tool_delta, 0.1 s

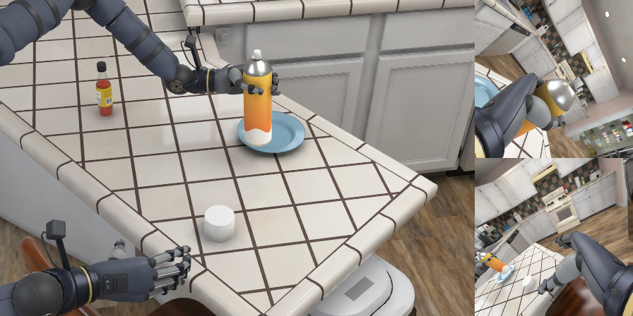R -114 939 878, 29 39 87, 96 -12 -26, 96, tips 15 -12 123, 21 105 124, 4 106 126, -13 107 122, -28 104 102. L 105 974 1435, 72 -11 -69, -70 -4 -72, 32, tips 13 -12 123, 21 -64 124, 4 -55 125, -12 -61 121, -28 -88 109. Camera 1226, 2 64 77, 100 -3 0

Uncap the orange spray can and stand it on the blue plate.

R500499499500500500500t500500500i500500500m500500500r500500500l500500500 L488453484515496502485t502472497i500515496m501509496r501505499l500502500
